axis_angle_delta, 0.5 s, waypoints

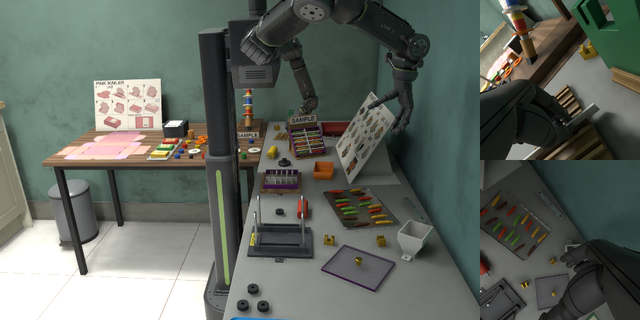R 421 -359 377, -70 -12 -71, 70 13 -71, 81, tips 13 -10 103, 18 89 104, 3 90 105, -11 90 102, -24 88 86. L 162 578 28, -5 2 -100, 97 -23 -5, 0, tips 13 -33 104, 20 -44 105, 5 -44 105, -8 -34 55, -18 -33 50. Base. Camera 177 -1492 716, -13 92 -37, 99 12 -6

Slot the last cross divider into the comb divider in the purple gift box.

right position: 0.0 0.0 0.0
left position: -0.4 -0.3 2.9; thumb: 0.4 -3.0 -1.7; index: -0.4 1.4 -0.8; middle: -0.1 1.7 -1.0; ring: 0.0 0.0 -0.4; little: 0.2 0.0 -0.3
base: 0.0 0.0 0.0
